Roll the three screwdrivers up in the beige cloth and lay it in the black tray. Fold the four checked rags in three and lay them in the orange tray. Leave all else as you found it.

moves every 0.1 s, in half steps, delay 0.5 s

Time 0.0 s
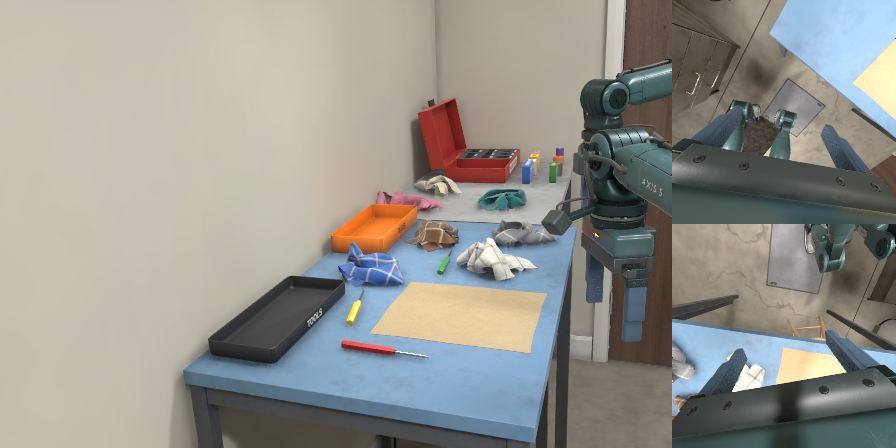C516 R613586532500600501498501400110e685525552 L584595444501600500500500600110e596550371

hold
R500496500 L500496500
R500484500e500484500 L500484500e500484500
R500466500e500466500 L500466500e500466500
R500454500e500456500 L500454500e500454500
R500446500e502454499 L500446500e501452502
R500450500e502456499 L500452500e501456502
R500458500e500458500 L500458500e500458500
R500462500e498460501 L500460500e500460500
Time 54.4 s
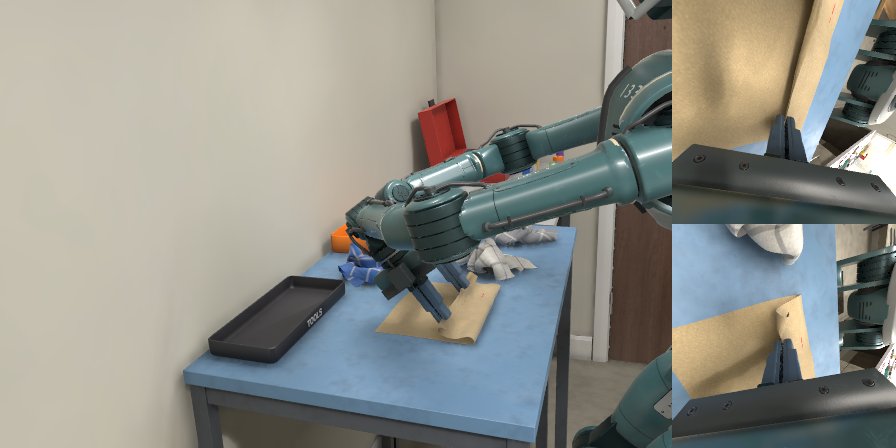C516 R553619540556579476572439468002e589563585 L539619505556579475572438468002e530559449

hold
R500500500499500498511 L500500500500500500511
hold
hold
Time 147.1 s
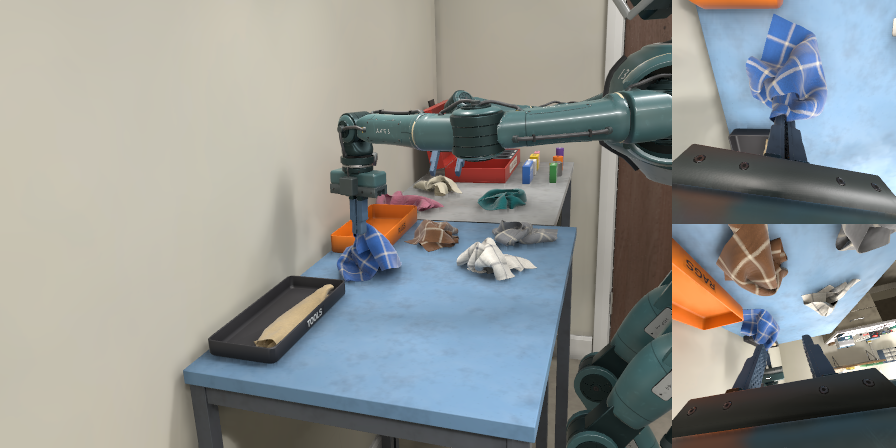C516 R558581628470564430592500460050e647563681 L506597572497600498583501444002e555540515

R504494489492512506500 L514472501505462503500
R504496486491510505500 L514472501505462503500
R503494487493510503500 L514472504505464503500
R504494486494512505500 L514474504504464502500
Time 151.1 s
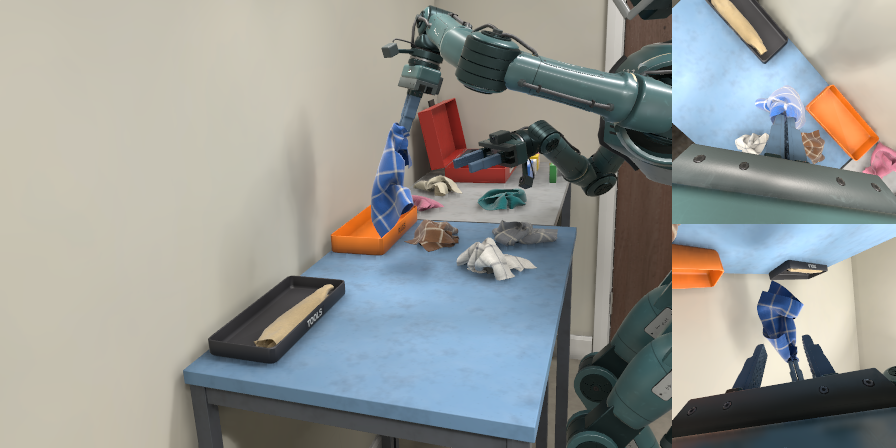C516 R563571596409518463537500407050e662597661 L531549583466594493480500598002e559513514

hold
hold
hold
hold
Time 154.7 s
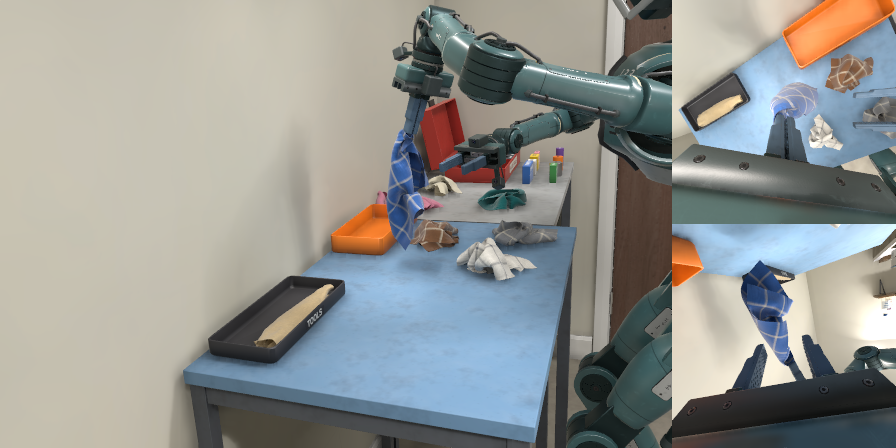C516 R558573603427513433568500427050e656558687 L534549581473596509590521539002e558516504

R493502498500492500500 L504502499493536501500
R493502498500492500500 L503502497493536501500
R493500498500492500497 L506502498491536502500
R493500498500492500500 L506500498491536502500
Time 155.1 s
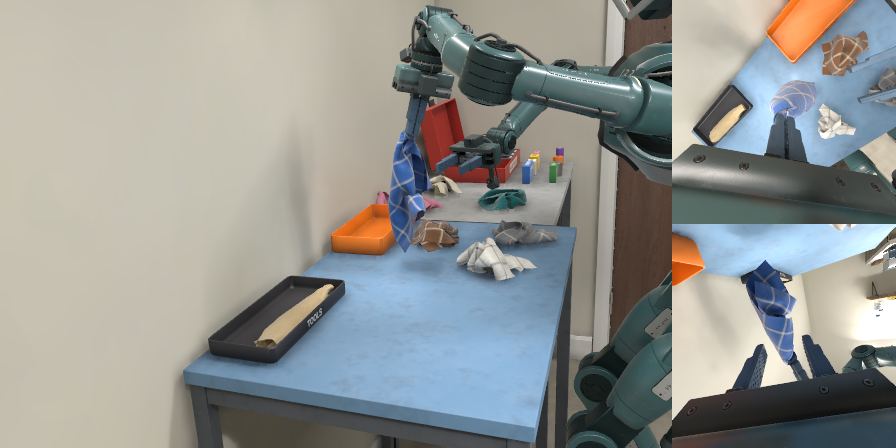C516 R557573605431513429572500430050e647535687 L535550581476597510596522515002e558516504

R495500497500494500500 L504500499493536501500
R493502495500494500500 L504500499493536501500e502494499
R491500495500492500497e485500491 L503502497493536501500
R491498495498492501500 L503500497493536501500
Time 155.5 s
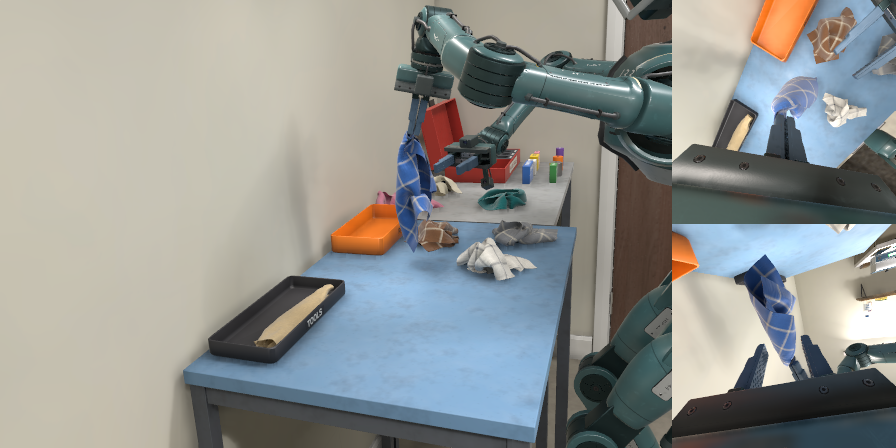C516 R555573605436513425576500435047e643529685 L536550581479597511597523487002e558517503

R492500494498492501500 L504502499493536501500
R492502494500492500500e485504491 L506502498491536502500
R492500494500494500496 L506502498491538502500
R493500495498494501500 L504500499493538501500
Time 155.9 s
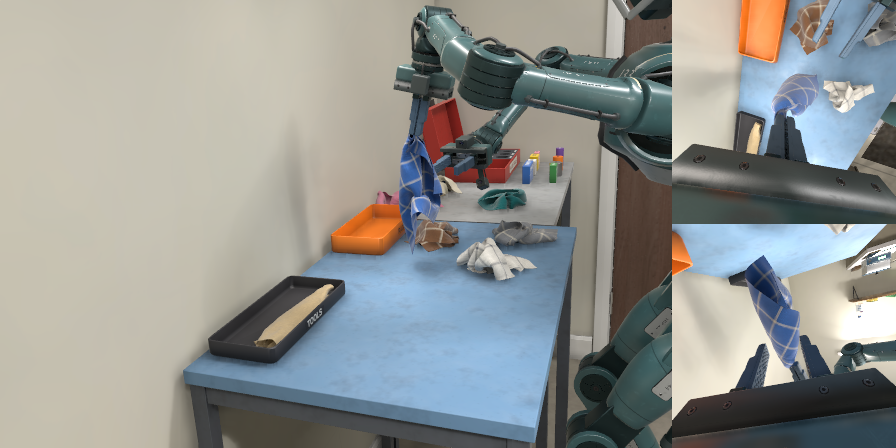C516 R554574604440513421579500439044e640527682 L537550581481598511589522461002e558517503

R493500495498492501500 L504500499493536501500
R495502494500492500500 L503502497491536502500
R493500495500492500496e489504493 L503502497490536500500
R495500494500492500500e491508495 L503500497492536499500
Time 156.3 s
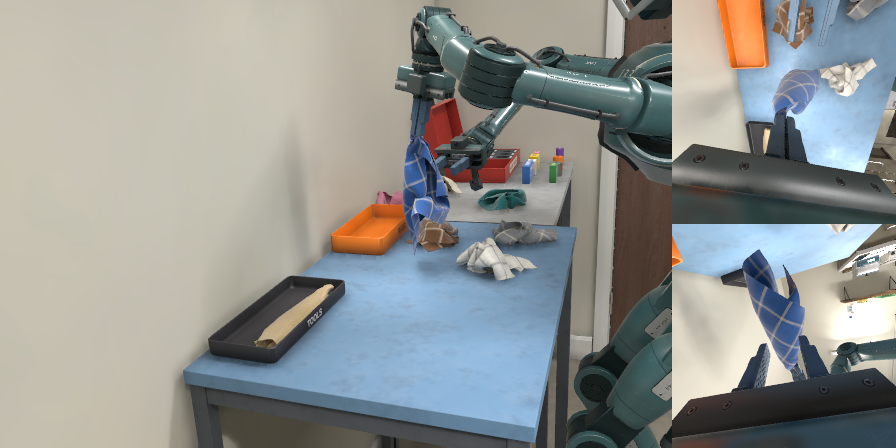C516 R552574602445512418583501444041e637527681 L538551580483598510575520437002e558517503

R495500497497494500500e489506493 L503500500493536501500
R496498495498494501500e488504492 L502502499493538501500
R497500497500492500497e492500494 L503502497493536501500
R497498497500492500500e493502495 L503500497493536501500
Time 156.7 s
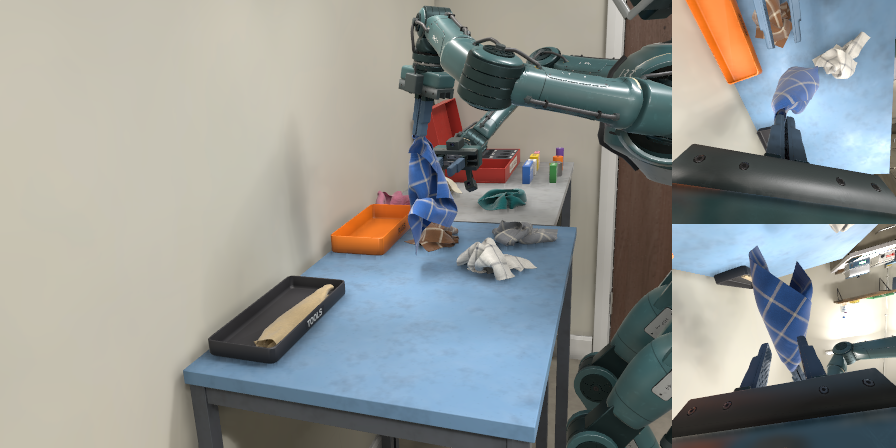C516 R551574601449512415586501449037e634527679 L539551580485598509555516418002e558518503

R497500497500494500500 L502500499493528501500
L500500500496514501500
hold
hold
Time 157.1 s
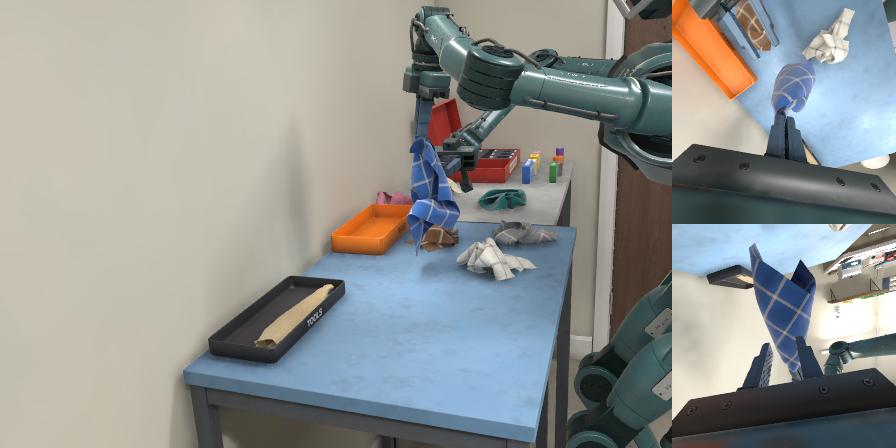C516 R550574600454511412588500453033e632528677 L540551579487599507530511405002e558518504

hold
hold
hold
hold
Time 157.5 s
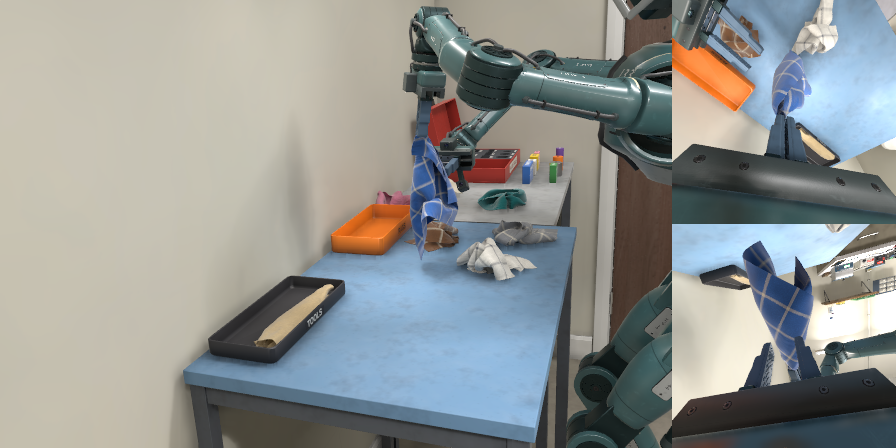C516 R549573600457511410590500457030e630528676 L540551579488599505511507401002e557518505

hold
hold
hold
hold
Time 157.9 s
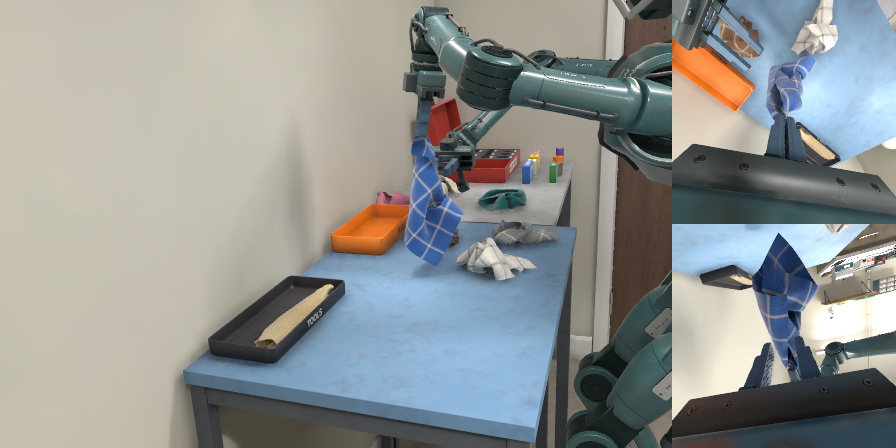C516 R549573600457511410590500457030e630528676 L540551579487599505511507401002e558518505

hold
hold
hold
hold
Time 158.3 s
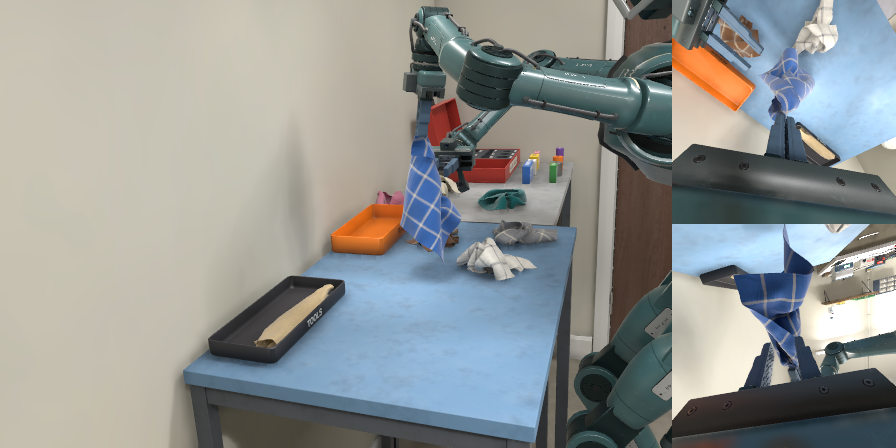C516 R549573600457511410590500457030e630528676 L540551579487599505511507401002e557518505

hold
hold
hold
hold
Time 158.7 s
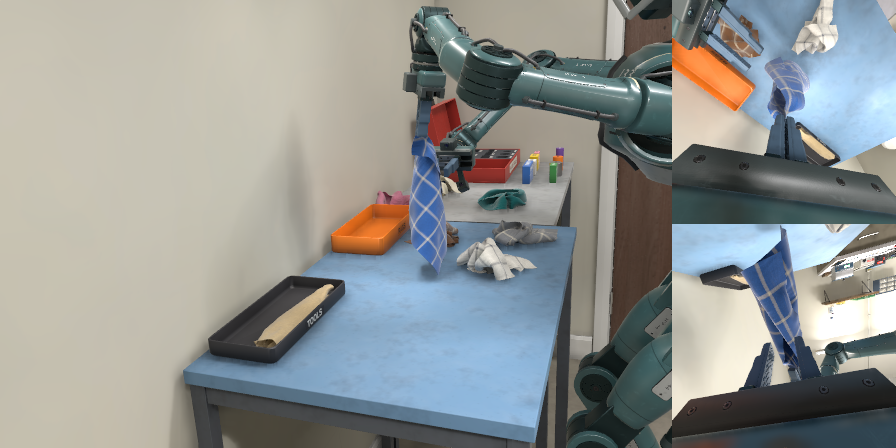C516 R549573600457511410590500457030e630528676 L540551579487599505511507401002e557518505

hold
hold
hold
hold
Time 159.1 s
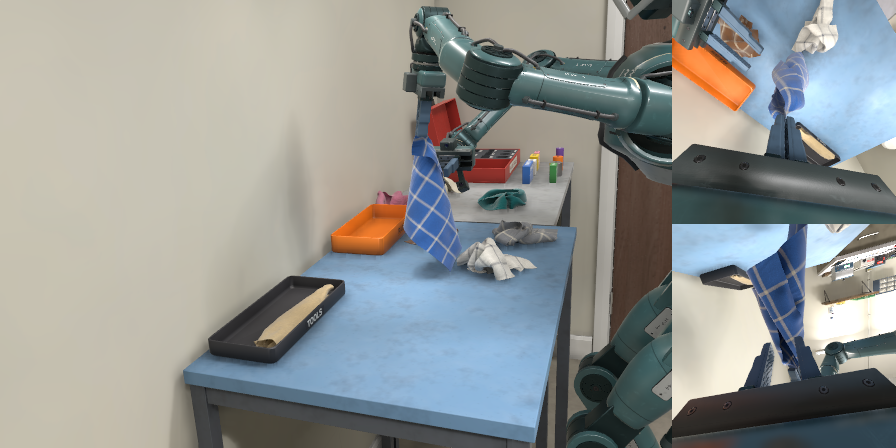C516 R549573600457511410590500457030e630528676 L540551579487599505511507401002e557518505

hold
hold
hold
hold
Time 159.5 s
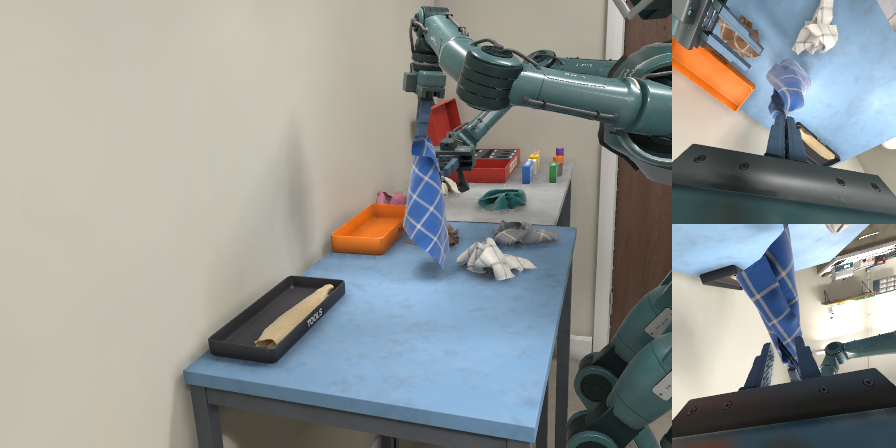C516 R549573600457511410590500457030e630528676 L540551579487599505511507401002e557518505

hold
hold
hold
hold
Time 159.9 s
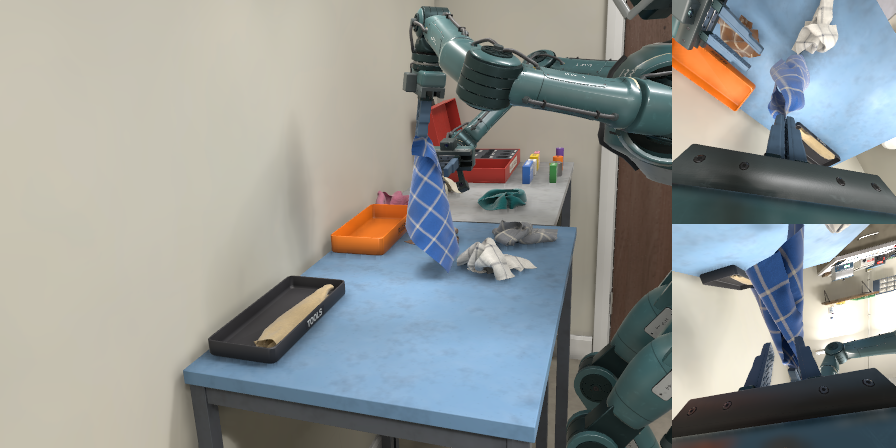C516 R549573600457511410590500457030e630528676 L540551579487599505511507401002e557518505

hold
hold
hold
hold
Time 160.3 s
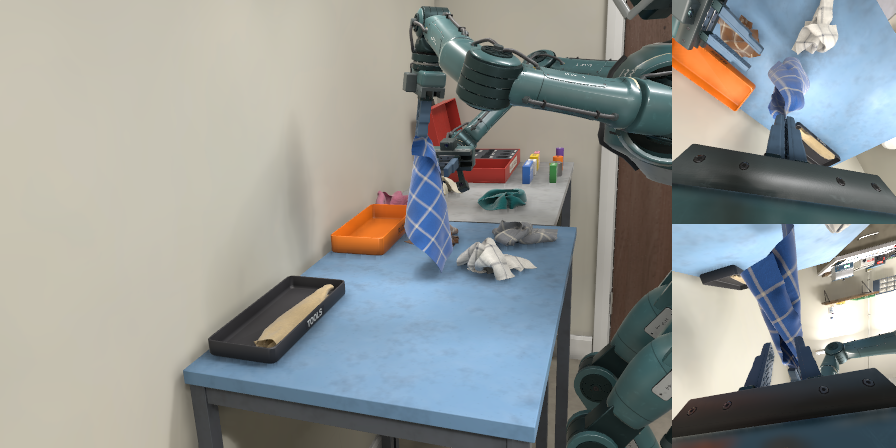C516 R549573600457511410590500457030e630528676 L540551579487599505511507401002e557518505

hold
hold
hold
hold
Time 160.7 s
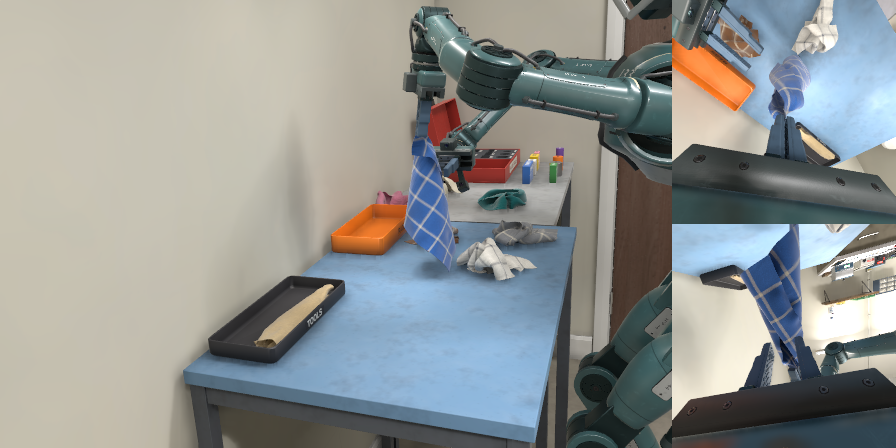C516 R549573600457511410590500457030e630528676 L540551579487599505511507401002e557518505

hold
hold
hold
hold
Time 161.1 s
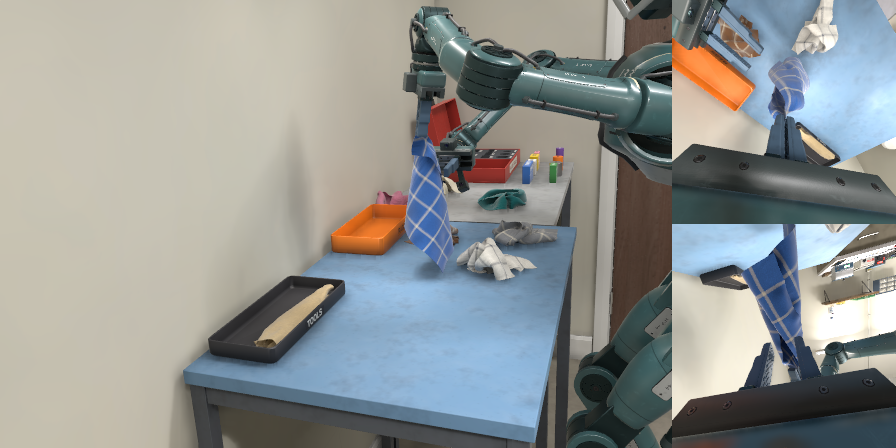C516 R549573600457511410590500457030e630528676 L540551579487599505511507401002e557518505

hold
hold
hold
hold
